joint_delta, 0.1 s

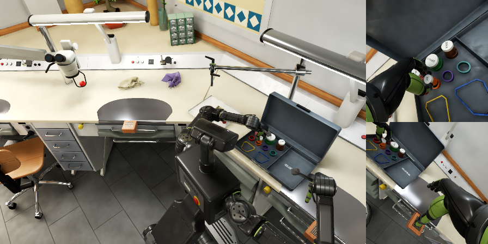R joints 122 82 -78 122 -77 90 -155, 354 -311 246, -1 0 -100, 95 33 0, 96, tips 15 -12 123, 21 106 124, 4 106 125, -13 107 122, -28 104 102. L joints 76 35 -69 109 47 -96 71, 520 124 64, -1 0 -100, -99 -13 1, 20, tips 14 -29 124, 24 -64 125, 6 -64 125, -10 -43 56, -22 -42 51. Torso joints 357. Base. Camera -346 -494 1235, 33 62 -71, 85 -53 -6

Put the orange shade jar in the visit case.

L497503500503499501501485t502481494i498510497m500509496r500500500l501500500 B500500500
